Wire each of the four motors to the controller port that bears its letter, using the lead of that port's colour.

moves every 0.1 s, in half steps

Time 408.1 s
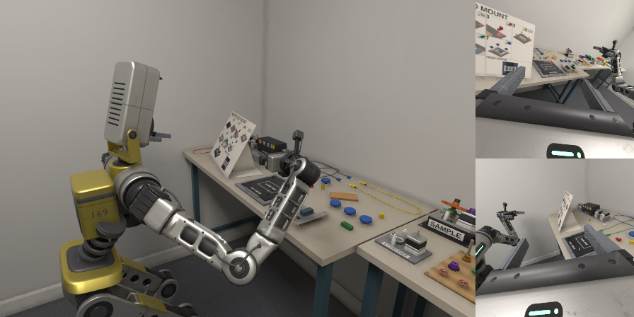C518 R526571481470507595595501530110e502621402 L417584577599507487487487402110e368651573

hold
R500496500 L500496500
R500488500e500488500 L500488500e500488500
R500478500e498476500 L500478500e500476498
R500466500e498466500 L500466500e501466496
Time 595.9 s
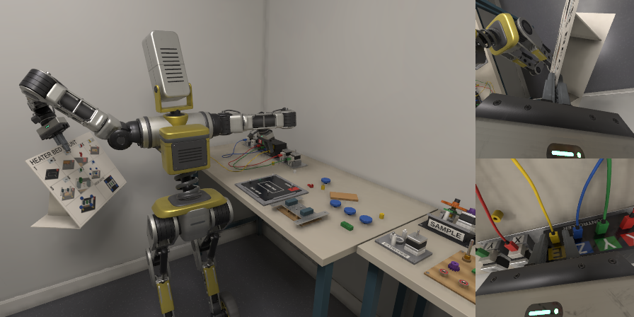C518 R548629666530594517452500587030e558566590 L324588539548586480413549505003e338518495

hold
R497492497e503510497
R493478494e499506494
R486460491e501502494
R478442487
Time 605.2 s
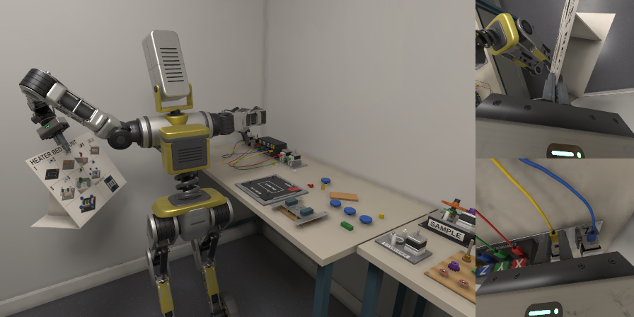C518 R516629712533592519451500587015e527571636 L324588539548586480413549505003e338517495

R513500505
R511500506
R511500506
R507500504
R507500504
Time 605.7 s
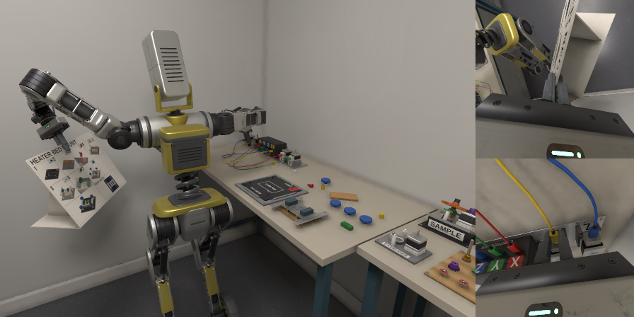C518 R519629714533593519451500587015e527572636 L324588539548586480413549505003e338517495

R511500505500502500500
R513498505
R513498505
hold
hold
R513498505
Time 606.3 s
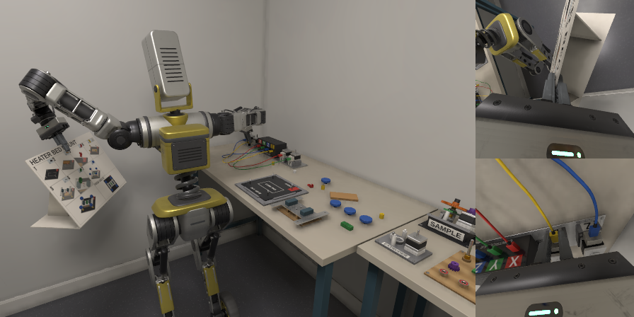C518 R520629714531593518451500587015e527572637 L324588539548586480413549505003e338517495

R517498508
R521498509503502495500
R521498509
R522498511
hold
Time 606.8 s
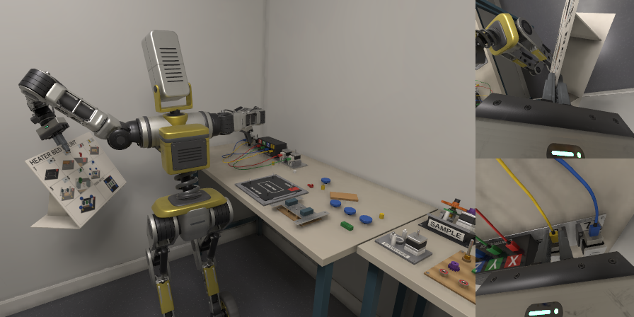C518 R520629715532593517451500587015e526572637 L323588539548586480413549505003e338517495

hold
hold
hold
R511500505503500497500
R506500501
R500500500502500498500
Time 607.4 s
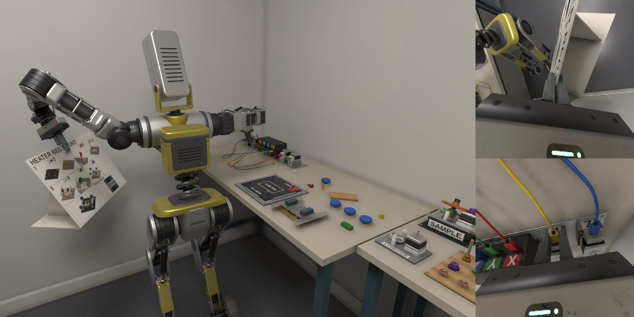C518 R521629715532593518451500587015e526572637 L324588539548586480413549505003e338517495

R498500500
hold
R498500500
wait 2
R496500499500498500515
hold
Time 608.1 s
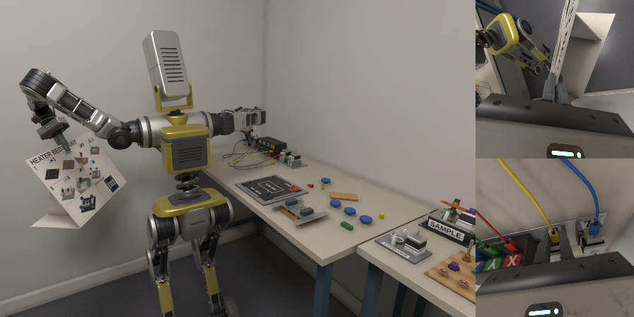C518 R520629715533593519451500587030e526572637 L324588539548586480413549505003e338517495

hold
hold
R500492498
R495478495
R487460493
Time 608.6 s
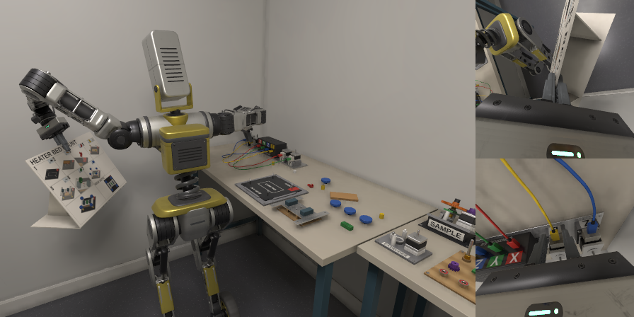C518 R519626714533593519451500587030e527571636 L324588539548586480413549505003e338517495

R480446489
R475438474503500505500
R472438451508498510500
R475448427511498515500
R480462412513496517500
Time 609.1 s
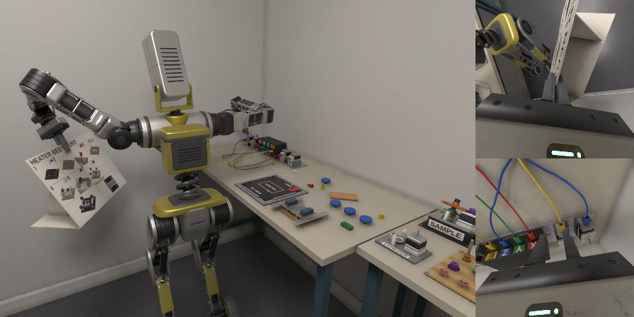C518 R513610702525593526450490586030e536567629 L324588539548586480413549505003e338517495

R486474405513496517500
R487476401511496517500
R487480409509498516500
R490482426507498514500
R492488445506498510500e527504453
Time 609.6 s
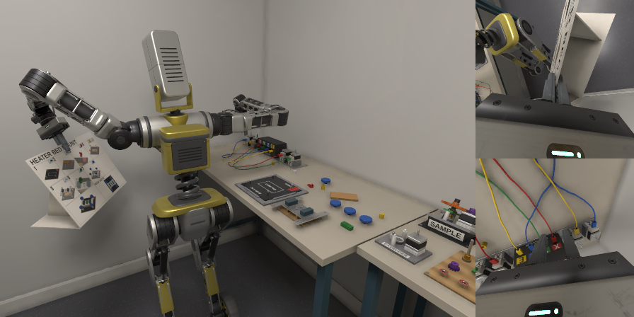C518 R509604679511593536449474582030e551566609 L324588539548586480413549505003e338517495

R494492462505498507500e517506467
R496496479e510504482
R498498491e505500495
Re500500500
hold
hold
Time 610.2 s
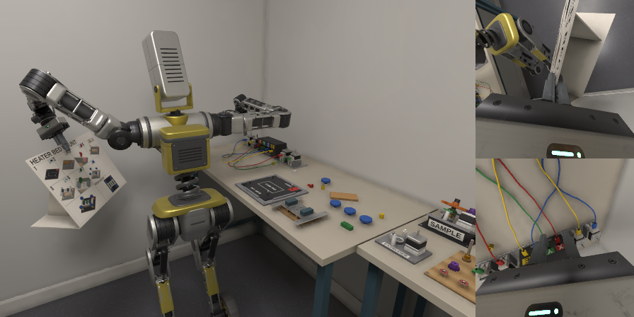C518 R509604675509592537449472582030e553567604 L324588539548586480413549505003e339518495

R500496500 L500494500
R500484500e500486500 L500482500e500484500
R500468500e500468500 L500466500e500468500
R500454500e500460500 L500452500e502458498
R500452500e500460502 L500450500e502458498
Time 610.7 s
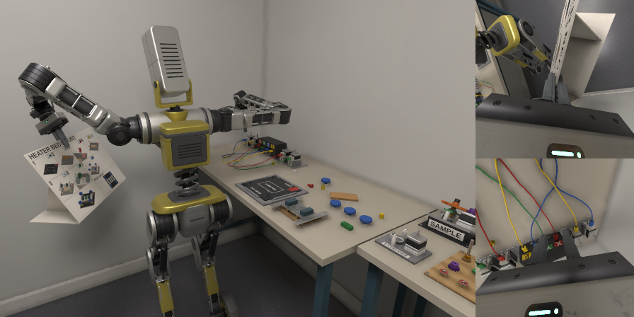C518 R509597675509592537449472582030e553562604 L324581539548586480413549505003e339512495

R502454502e500460500 L500452500e502458500
R502462500e500460500 L500460500e500460500
R500462500e500462500 L500460500e498460500
R500458500e500458500 L500458500e498458500
R500464500e500456498 L500462500e498460500
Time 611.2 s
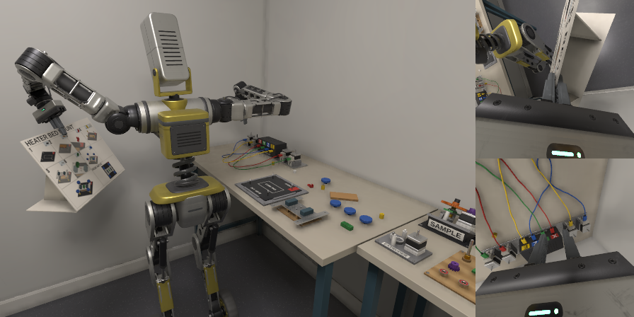C518 R509585675509592537449472582030e553551605 L324570539548586480413549505003e339501495

R500480500e501466496 L500478500e496470501
Le496488501
R500500500
hold
hold
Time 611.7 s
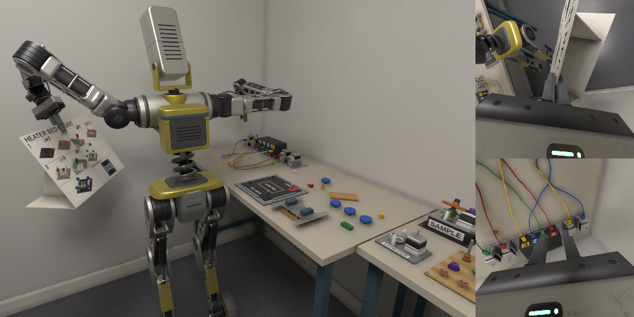C518 R509583675509592537449472582030e553546604 L324567539548586480413549505003e338497495

hold
B499500498
B498500491
L502498500 B497500481
L502498502 B496500470
R502500500 B495500460
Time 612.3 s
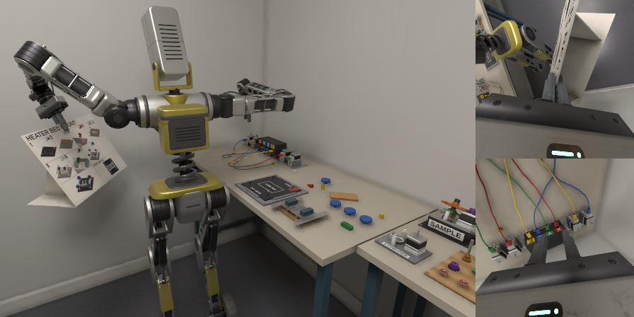C518 R516583670511592537454472584030e557546597 L324567544546586478414549509003e337497500

R502500498 B494500451
R502500498 B492501444
R502500498 B491501437
L500498500 B490501431
B490500425
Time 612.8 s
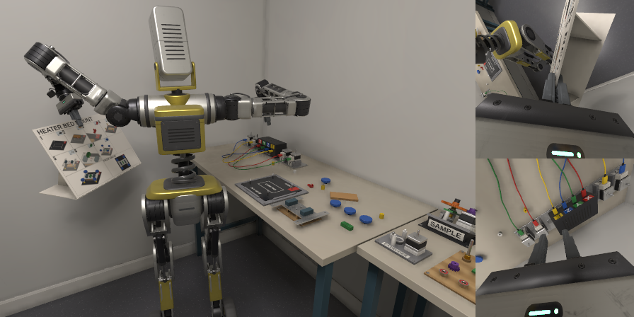C518 R545583647519592533473472592030e568546566 L330567565541586468418549528003e332497519

L502498502 B489500422
L502498500 B489501420
B489501419
B489501419
B489501422
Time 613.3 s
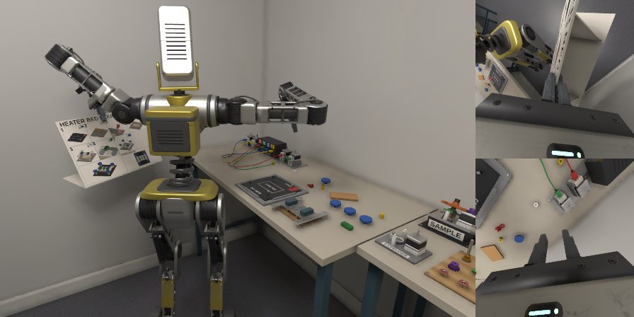C518 R574583605528592526502472596030e573546521 L345567592529586457430549551003e333497547

B490501425
B491501429
B491500434
B492500441
B493500449
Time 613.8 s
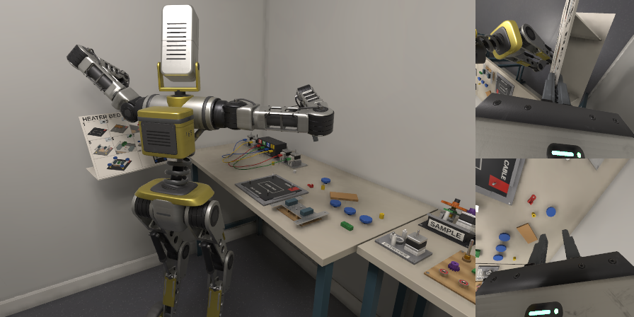C518 R588583564534592518526472592030e566547483 L363567610517586451445549567003e341497569

B494501458
R500500502 L498498500 B495500468
R500500502 B497500477
B499500487
R500500502 L498500500 B500500494
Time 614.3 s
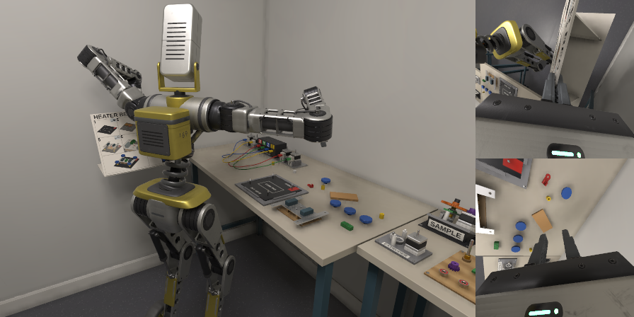C518 R591583546535592515536472589030e560546468 L372567616512586450453549573003e346497578

L498500500 B500500493
B500500484
B500500473
L502498500 B500500463
R500500498 L502498500 B500500455
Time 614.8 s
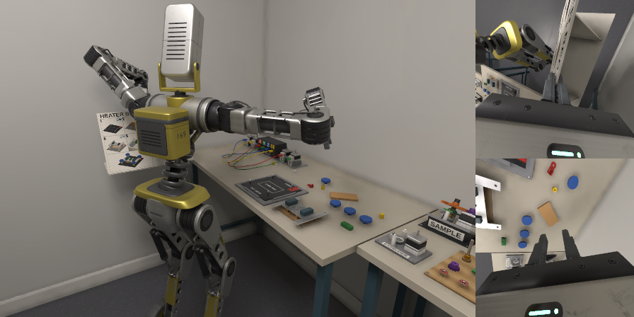C518 R592583535536592512543472586030e556546460 L380567621508586449458549576003e350497585

B500500447
R500500498 L502498500 B500500440
B500500434
B500500429
R500500498 B500500424
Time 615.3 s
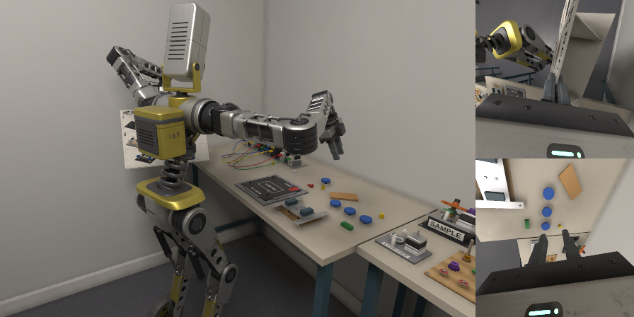C518 R592583500538592503561472574030e538546435 L404567632496586449477549584003e367497604

B500500421
B500500419
B500500418
B500500419
B500500421
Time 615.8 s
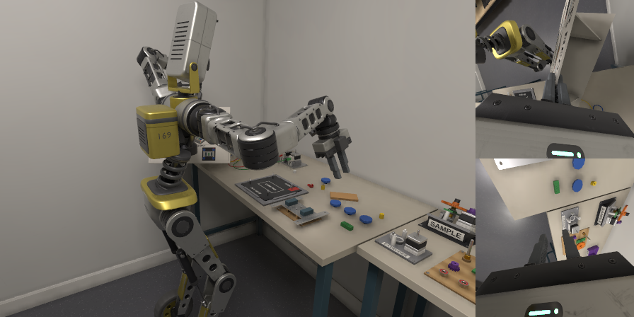C518 R578583455537592492581472552030e508546409 L439567638481586452503549587003e396497623

B500500423
B500500426
B500500431
B500500438
B500500445
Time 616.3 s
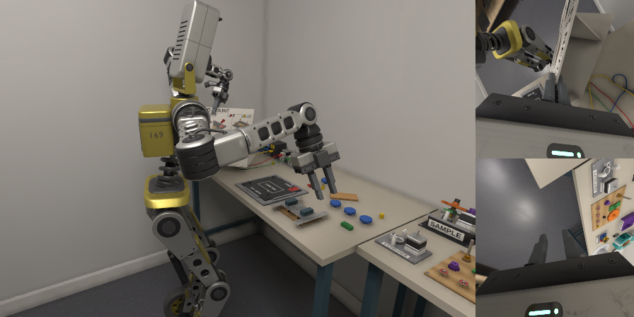C518 R556583421534592482592472529030e476546396 L470567634469586459526549583003e424497631

B500500452
R502500502 B500500460
B500500469
B500500478
L498498502 B500500488
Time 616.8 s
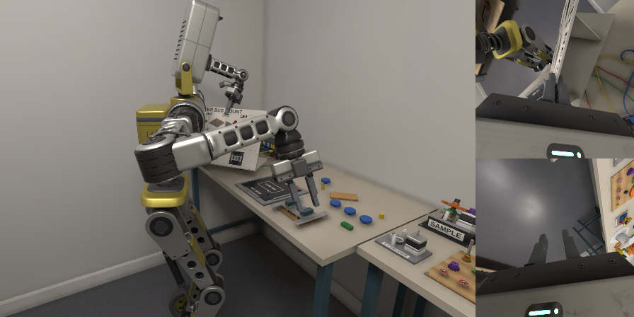C518 R541583406531592477595472516030e459546392 L486567629464586464537549579003e440497632

R502500500
hold
hold
hold
L503496503500504500500
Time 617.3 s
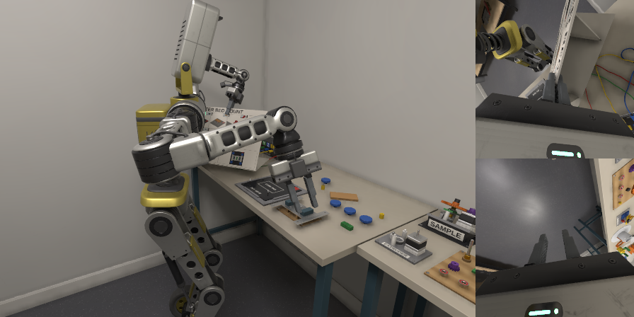C518 R541583406531592477595472515030e458546392 L486567629463586464538549578003e440497632

L507496508500508500500
L510494512500514498500
L513492515500516498500
L516492520500520498500
L519492525500524498500
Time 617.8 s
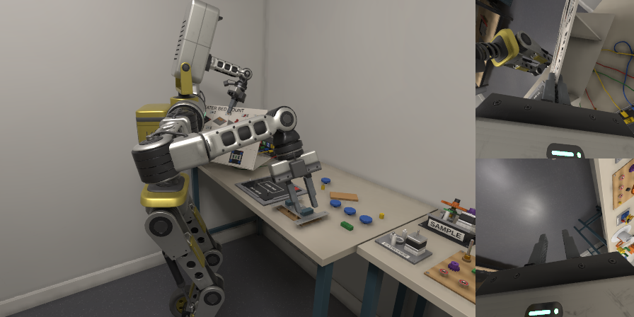C518 R541583406531592477595472515030e458546392 L489566633460587470549548573003e444498633

L525490528500530498500
L528490533500532498500
L529492535500534500500
L529492535500534502500
L529492535500534502500
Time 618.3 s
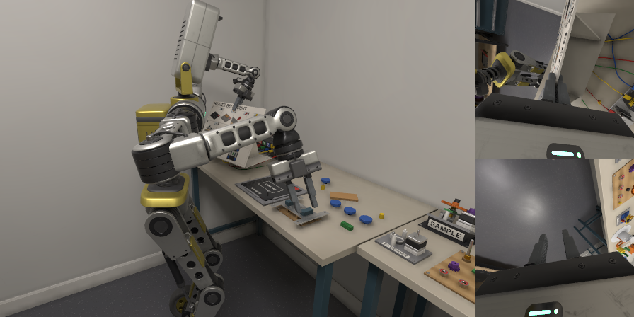C518 R541583406531592477595472515030e458546392 L496564641453587484569547555003e453500635

L528494533498532502500
L523496527497528503500
L518500520499522504500
L511508515500516502500
L508516510500510502500
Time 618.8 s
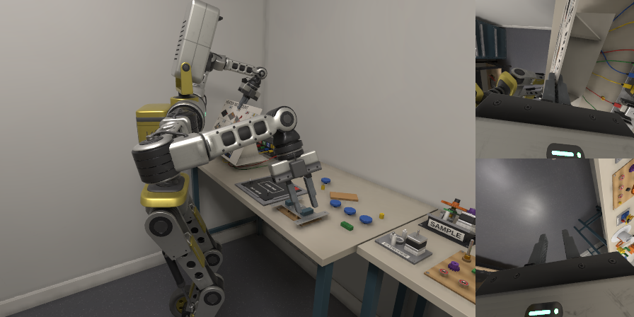C518 R541583406531592477595472515030e458546392 L502564648449586495579549537003e461501635

L503518505
L502514500500502502500
L500508500
hold
hold
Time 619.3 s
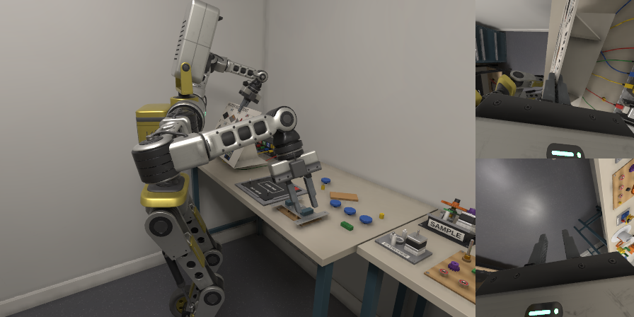C518 R541583406531592477595472515030e458546392 L503567649448586496579550535003e463502636

hold
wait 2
L500508498
L500520498
L500528500
L500530500
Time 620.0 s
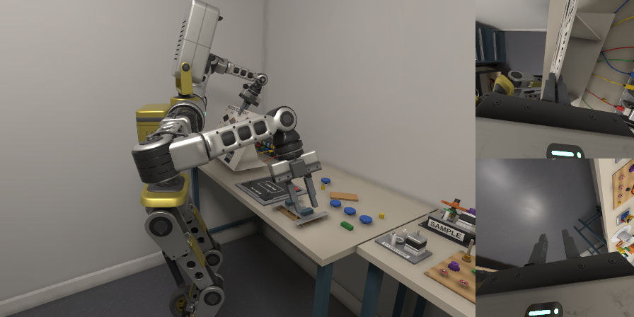C518 R541583406531592477595472515030e458546392 L503572649448586496580550535003e463504636

L498528500
L498526500
L500522500
L500518500
L500514498
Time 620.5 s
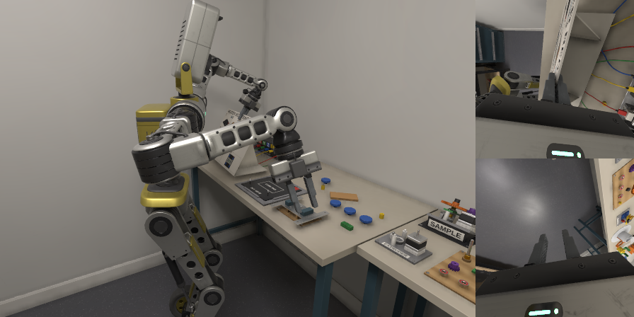C518 R541583406531592477595472515030e458546392 L503578649448586496579550535003e465506638

L500510498
L500504500
hold
hold
L498500500500500500540
L498500500500500500540
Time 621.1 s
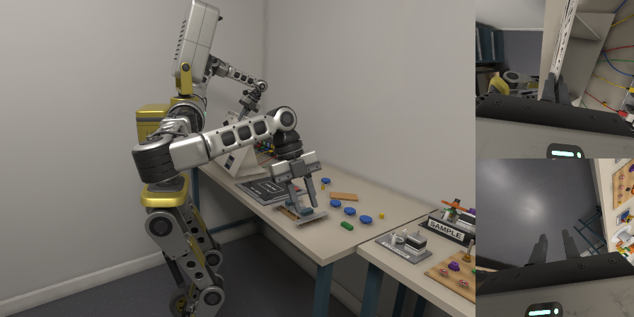C518 R541583406531592477595472515030e458546392 L503580649448586496580549535019e465506638

L500500500500500500531
hold
hold
hold
L502498498
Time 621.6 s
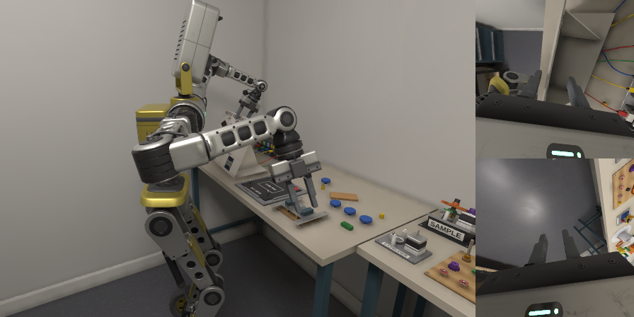C518 R541583406531592477595472515030e458546392 L503580649448586496580549535050e465506638

L506488499
L513472499
L513456497
L506444489
L483432476e467476491
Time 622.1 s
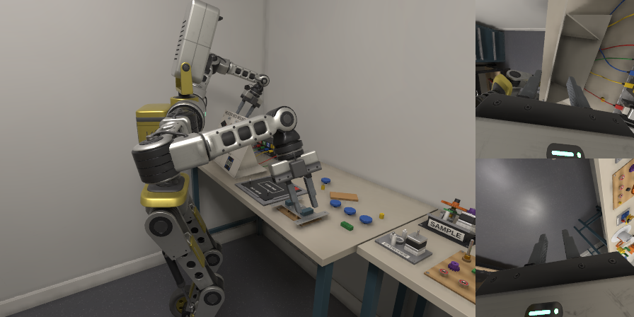C518 R541583406531592477595472515030e458546392 L505571648448586496580549535050e466503636

L463432465
L452448465
L455468472
L465484480
L476492489
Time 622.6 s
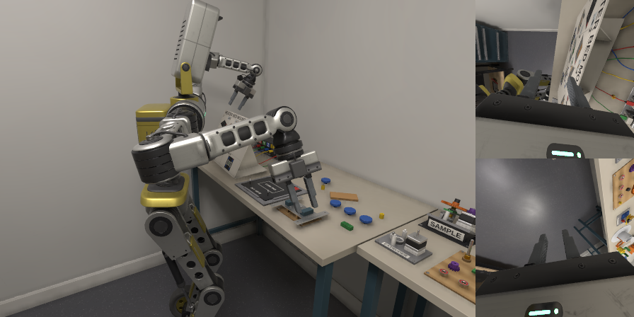C518 R541583406531592477595472515030e458546392 L494559640449586497580549535050e452498634

L489496494
hold
hold
hold
hold
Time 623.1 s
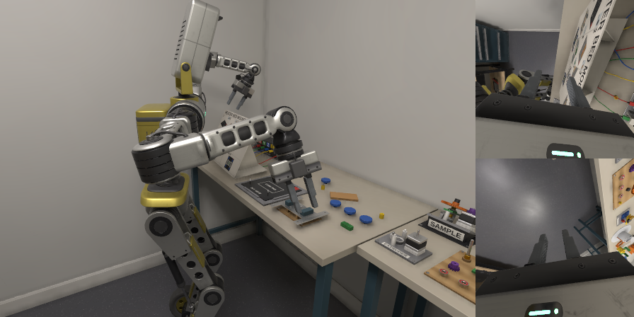C518 R541583406531592477595472515030e458546392 L493558639448586496580549535050e451498634

hold
hold
hold
hold
hold
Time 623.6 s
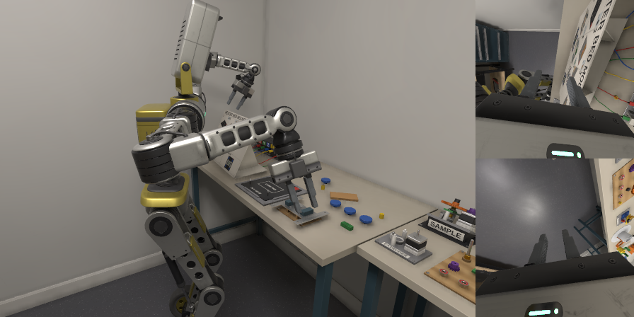C518 R541583406531592477595472515030e458546392 L493558639448586496580549535050e451498634

done
